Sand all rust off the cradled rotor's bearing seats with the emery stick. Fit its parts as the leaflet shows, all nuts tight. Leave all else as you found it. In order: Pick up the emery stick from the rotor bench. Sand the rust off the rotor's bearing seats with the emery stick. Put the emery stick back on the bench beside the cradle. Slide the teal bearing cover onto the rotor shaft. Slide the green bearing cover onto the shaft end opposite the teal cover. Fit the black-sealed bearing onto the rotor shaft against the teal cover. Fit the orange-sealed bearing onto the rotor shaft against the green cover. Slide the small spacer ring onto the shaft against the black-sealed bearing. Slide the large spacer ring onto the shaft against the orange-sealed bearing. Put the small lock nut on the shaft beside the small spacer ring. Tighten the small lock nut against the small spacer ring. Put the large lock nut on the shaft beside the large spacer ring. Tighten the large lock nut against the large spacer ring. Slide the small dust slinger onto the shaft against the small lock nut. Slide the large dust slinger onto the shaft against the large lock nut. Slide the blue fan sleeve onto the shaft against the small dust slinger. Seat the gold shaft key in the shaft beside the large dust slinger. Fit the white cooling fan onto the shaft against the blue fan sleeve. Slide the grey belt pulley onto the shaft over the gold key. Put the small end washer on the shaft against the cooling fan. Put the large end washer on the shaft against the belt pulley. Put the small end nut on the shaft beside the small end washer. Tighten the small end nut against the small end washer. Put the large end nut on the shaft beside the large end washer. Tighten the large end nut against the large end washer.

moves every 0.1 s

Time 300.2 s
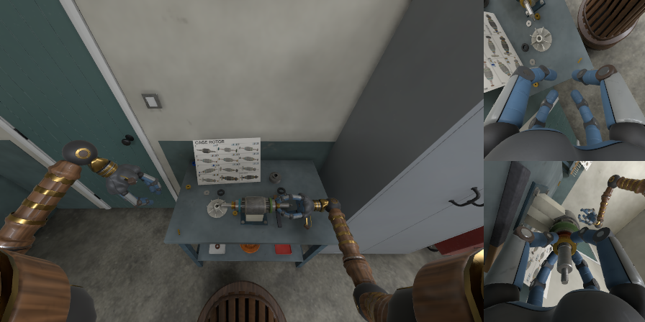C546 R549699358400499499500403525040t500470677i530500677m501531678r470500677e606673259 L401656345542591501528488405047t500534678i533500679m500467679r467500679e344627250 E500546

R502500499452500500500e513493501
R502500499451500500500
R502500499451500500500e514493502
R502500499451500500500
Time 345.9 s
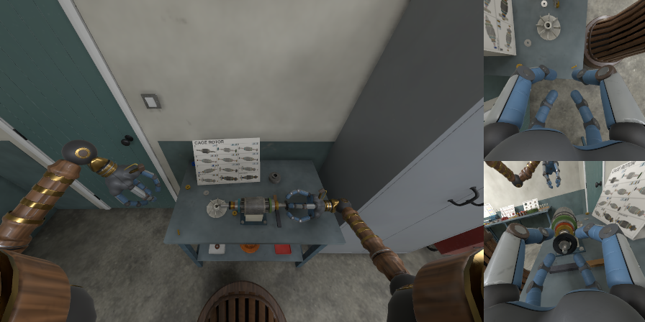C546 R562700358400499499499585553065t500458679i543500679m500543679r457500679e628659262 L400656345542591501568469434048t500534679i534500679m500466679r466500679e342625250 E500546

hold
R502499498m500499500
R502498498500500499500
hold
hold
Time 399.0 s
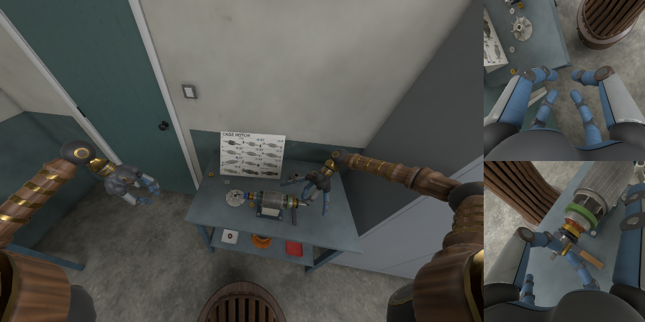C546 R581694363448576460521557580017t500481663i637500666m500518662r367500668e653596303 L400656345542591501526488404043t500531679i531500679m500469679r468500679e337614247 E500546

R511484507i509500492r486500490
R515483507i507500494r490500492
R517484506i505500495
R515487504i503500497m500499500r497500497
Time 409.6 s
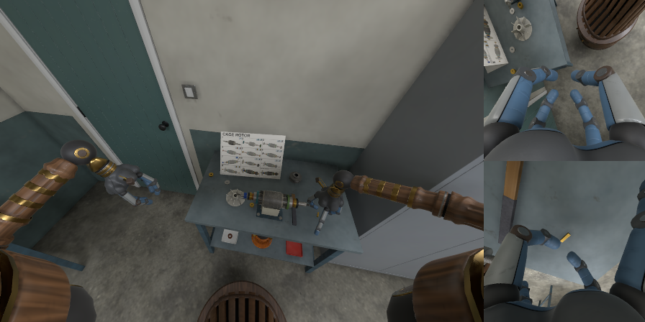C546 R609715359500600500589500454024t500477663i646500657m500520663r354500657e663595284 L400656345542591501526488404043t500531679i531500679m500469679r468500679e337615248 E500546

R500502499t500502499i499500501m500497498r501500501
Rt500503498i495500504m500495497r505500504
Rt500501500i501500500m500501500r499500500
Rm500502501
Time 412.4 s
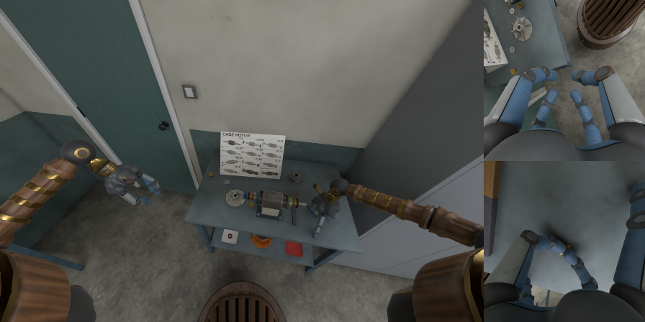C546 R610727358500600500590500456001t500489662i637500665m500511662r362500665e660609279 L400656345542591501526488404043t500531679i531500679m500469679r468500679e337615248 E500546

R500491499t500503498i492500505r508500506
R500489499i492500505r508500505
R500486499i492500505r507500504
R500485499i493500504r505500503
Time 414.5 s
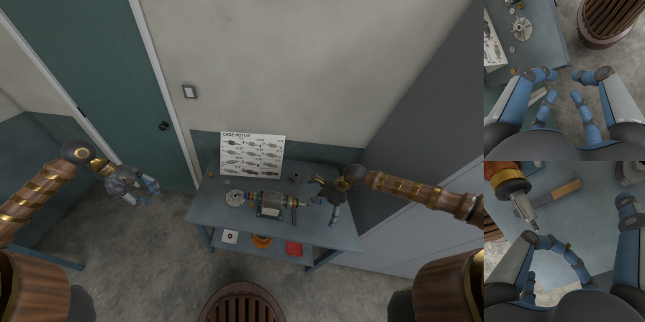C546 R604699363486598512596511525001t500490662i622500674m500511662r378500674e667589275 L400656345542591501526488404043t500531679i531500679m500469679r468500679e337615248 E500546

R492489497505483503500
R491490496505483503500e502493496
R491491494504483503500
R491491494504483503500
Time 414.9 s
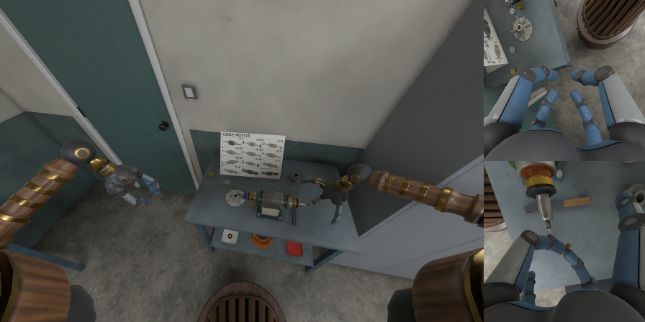C546 R600695362478597514586512550001t500490662i622500674m500511662r378500674e668587272 L400657345542591501526488404043t500531679i531500679m500469679r468500679e337615248 E500546

R490491494505483503500
R490492494505483503500
R490493494504483503500
R490493495504483503500e500498501
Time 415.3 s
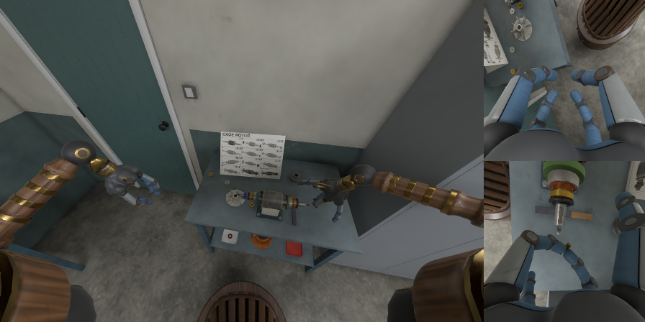C546 R595691360471595514569511572001t500490662i622500674m500511662r378500674e669586269 L400657345542591501526488404043t500531679i531500679m500469679r468500679e337615248 E500546

R490493497505483503500
R489494498505483503500
R489495498504483502500
R489495498504483502500
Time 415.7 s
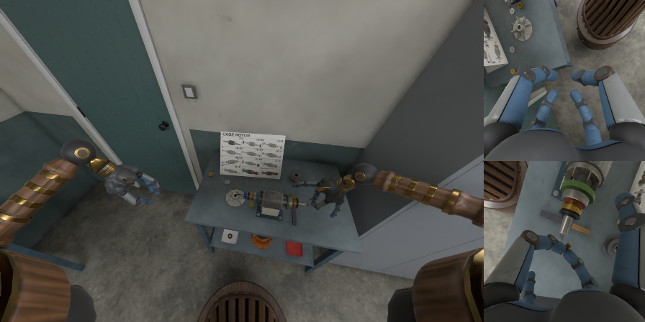C546 R590689359464592512547507588001t500490662i622500674m500511662r378500674e669586269 L400656345542591501526488404043t500531679i531500679m500469679r468500679e337615248 E500546

R488495500505483503500e498504506
R489497500505483503500
R490498500505484503500
R492500500504488502500
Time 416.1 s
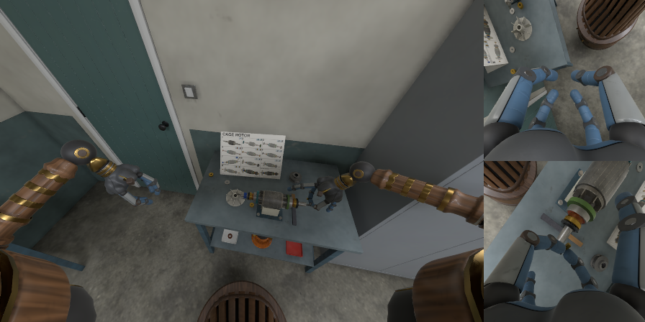C546 R585687359457590509523502597001t500490662i622500674m500511662r378500674e669589270 L400656345542591501526488404043t500531679i531500679m500469679r468500679e337615248 E500546

R494503499502492501500
hold
hold
hold
hold
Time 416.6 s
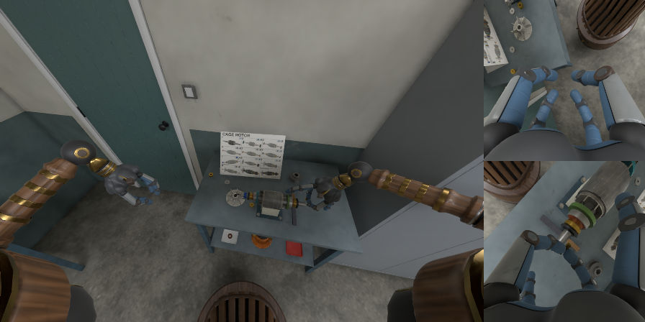C546 R583688359456589507516500599001t500490662i622500674m500511662r378500674e668590271 L400656345542591501526488404043t500531679i531500679m500469679r468500679e337615248 E500546

hold
R494508501498499500500
R488515502496499501500
R489515501
R495510500e496505509
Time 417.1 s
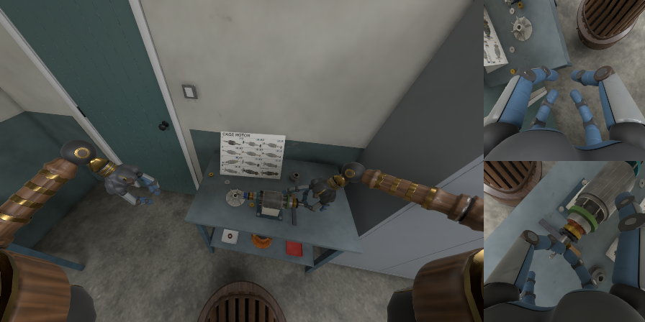C546 R580693359455589503515504599001t500490662i622500674m500511662r378500674e666594275 L400656345542591500526488404043t500531679i531500679m500469679r468500679e337615248 E500546

R500505499
R502502499
R502502498
R502502498
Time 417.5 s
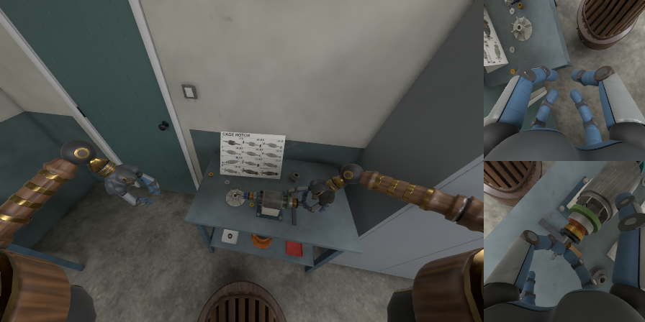C546 R580695360455589504515504599001t500490662i622500674m500511662r378500674e666595276 L400656345542591501526488404043t500531679i531500679m500469679r468500679e337615248 E500546

hold
R501501499
R500502499
hold
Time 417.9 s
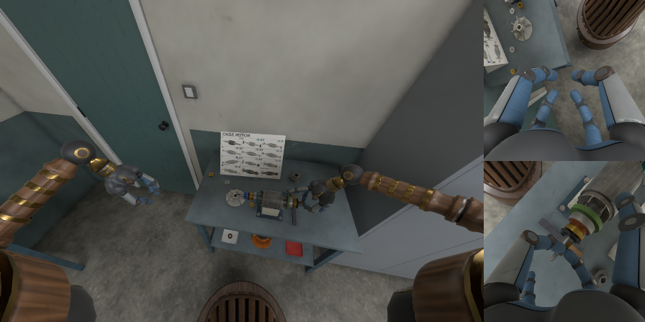C546 R580696360455589504515504599001t500490662i622500674m501511662r378500674e666595276 L400656345542591501526488404043t500531679i531500679m500469679r468500679e337615248 E500546

R500501499
R499501499
hold
hold
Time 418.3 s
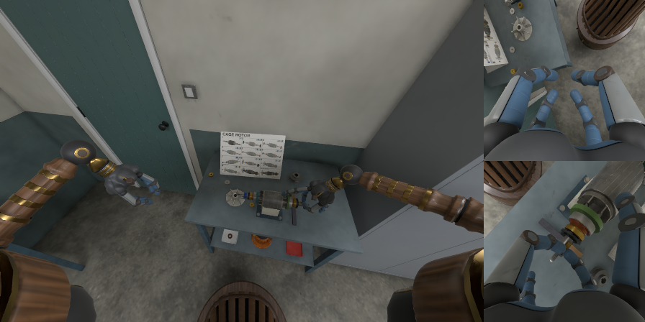C546 R580696360455589504515504599001t500490662i622500674m501511662r378500674e666595276 L400656345542591501526488404043t500531679i531500679m500469679r468500679e337615248 E500546

hold
R500500499503499499500t500501499m499498499
R500500499506499499500t500500501m500499500
R500500499505500499500t500499500m500501500
R500499499t500498500m500502500
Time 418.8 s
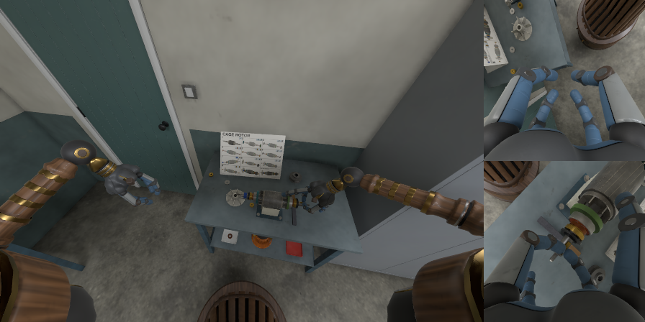C546 R580696360456589508515498599002t500489662i622500674m501511662r378500674e666595274 L400656345542591501526488404043t500531679i531500679m500469679r468500679e337615248 E500546

Rt500497500m500503500
R500498500t500496500m500504500
R500494499t500495500i510500494m500505500r490500494
R501489498t500496501i516500490m500505501r485500491
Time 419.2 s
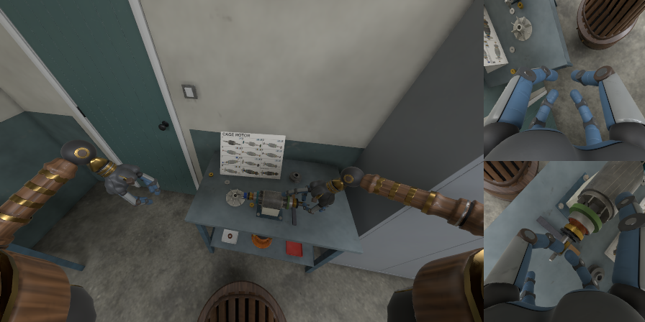C546 R580695360456590509515498599010t500485662i623500673m501515662r376500673e666595273 L400656345542591500526488404043t500531679i531500679m500469679r468500679e337615248 E500546

R505484497t500497501i516500489r484500490
R510481497i513500490r487500491e504487495
R514480497i510500492r490500492e505485492
R516481496i506500495e504488491
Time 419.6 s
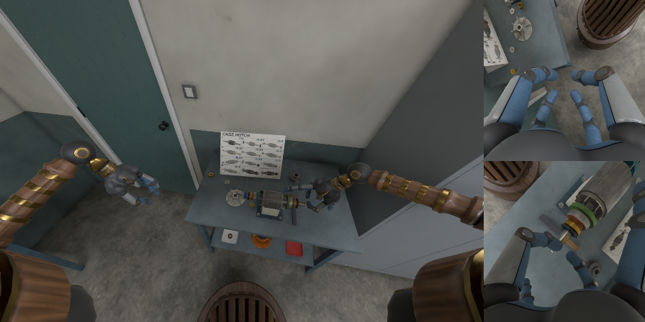C546 R584688359456590509515498599016t500482663i642500661m501518663r358500661e668589270 L400656345542591501526488404043t500531679i531500679m500469679r468500679e337615248 E500546

R513485496i504500497e503492492
R509490497r498500498e502495495
R505495499e500498500
Re500499501
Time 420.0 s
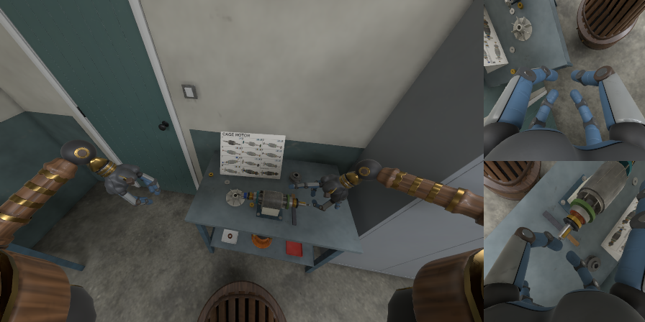C546 R588683358456590509515498599016t500482663i646500658m501518663r355500658e670586267 L400656345542591501526488404043t500531679i531500679m500469679r468500679e337614248 E500546

hold
hold
hold
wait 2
R499499499
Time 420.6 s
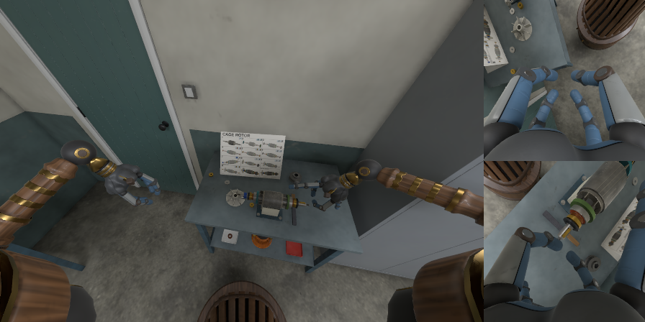C546 R588683358456589509515498599016t500482663i646500658m501518663r354500657e670586267 L400656345542591501526488404043t500531679i531500679m500469679r468500679e337615248 E500546

hold
hold
hold
R501489497 L511503502502502502500t500506500i506500500m500494500r495500500
R504477495498501500500 L523507506505504505500t500511500i511500500m500489500r489500500
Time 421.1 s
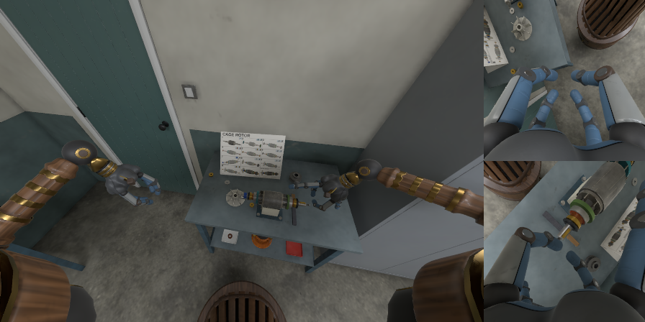C546 R588682358456589509515498599016t500482663i646500658m501518663r354500657e670585267 L401657346542591501526489404046t500533679i532500679m500467679r468500679e338615249 E500546

R512468489496504499500 L535511510507506508500t500515500i516500500m500484500r484500500
R517464483493506499500e505470487 L543514513508507510500t500517500i518500500m500482500r482500500e505501535
R519461481492506500500e504468486 L547516514509508511500t500517500i519500500m500482500r482500500e507500541
R518461483493505500500e503471486 L547516514509508511500t500517500i519500500m500482500r482500500e510501543
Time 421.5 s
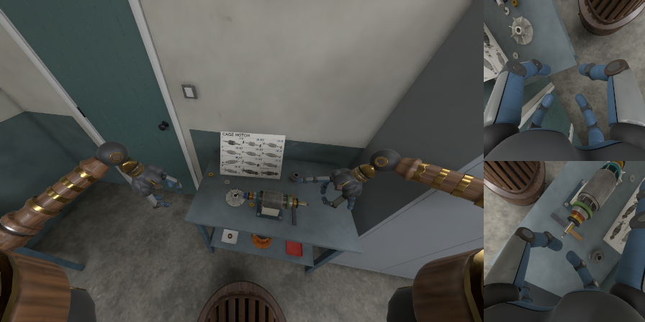C546 R594666352458591504522506597016t500482663i646500658m501518663r354500657e672573261 L418663352529596507516503401086t500553679i552500679m500448679r448500679e339616263 E500546

R514468486494504500500e501478490 L547517512509508511500t500515500i517500500m500484500r483500500e514503545
R510477489495503501500e500485494 L546519511509508511500i511500500e517504546
R504488494 L546520510509508510500e521506546
R501496498 L546521509510508510500e524507546
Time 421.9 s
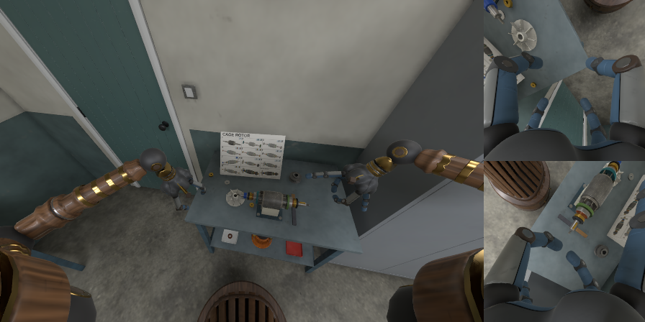C546 R599657348458591501527512595016t500482663i646500658m501518663r354500657e672566256 L435671357515598515504515401115t500568679i568500679m500433679r432500679e347618283 E500546

R500499499499500500500 L545522508510508510500
L545522507510508510500
L545522505510509509500
L545522504510509508500e536509539
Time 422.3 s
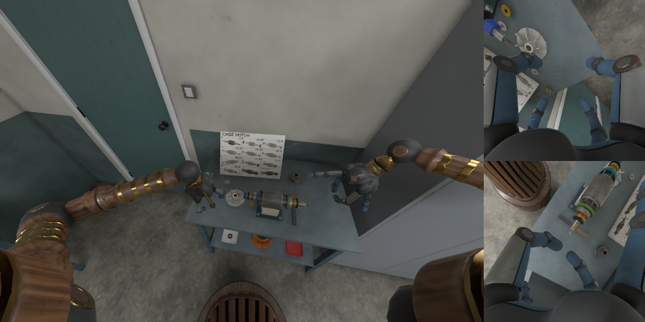C546 R599656347458591500527513595016t500482663i646500658m501518663r354500657e672565256 L455680362503596527488528405116t500568679i569500679m500432679r431500679e360621302 E500546

L545521503511510508500e538508537
L546521503511510507500e540509534
L546521503511510506500e542510531
L545521502511510506500e544510528
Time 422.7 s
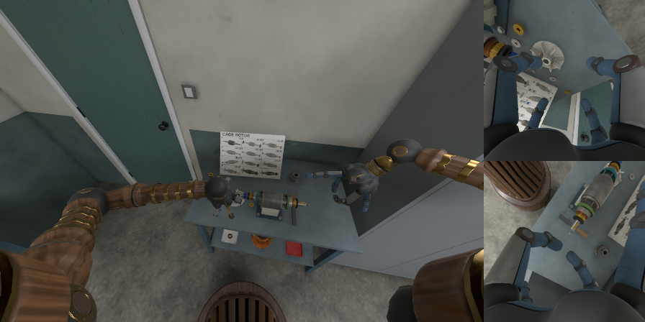C546 R599656347458591500527513595016t500482663i646500658m501518663r354500657e672565256 L477691365497590543468540414116t500568679i569500679m500432679r431500679e377625317 E500546

L545521502510510507500e546510526
L543522504510510507500e547509524
L536522505509508506500e541508518
L528520506507506504500e533507512
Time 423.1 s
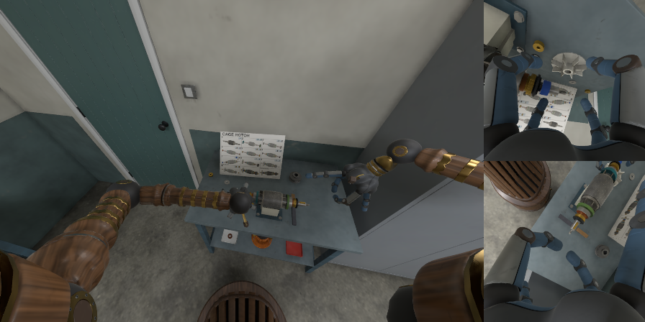C546 R599656347458591500527513595016t500482663i646500658m501518663r354500657e672565256 L494699367495583555454547425116t500568679i569500679m500432679r431500679e396629328 E500546

L516515506504504502500
L505509504502502501500
L499504502
hold
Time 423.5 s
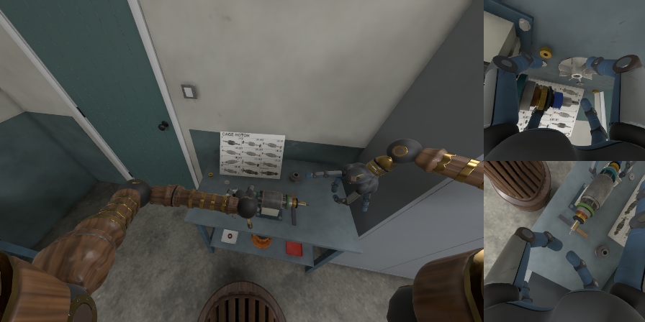C546 R599656347458591500527513595016t500482663i646500658m501518663r354500657e671565256 L500705369494580560448549429116t500568679i569500679m500432679r431500679e402630329 E500546

hold
hold
hold
hold
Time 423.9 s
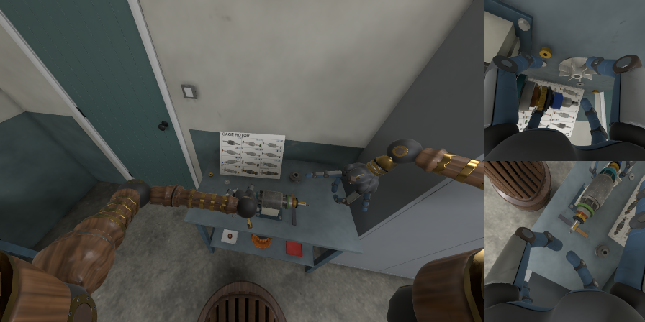C546 R599656347458591500527513595016t500482663i646500658m501518663r354500657e671565256 L500705370495580559449549429116t500568679i569500679m500432679r431500679e401630329 E500546

R498499499 L498499500
L497499500
hold
hold
hold
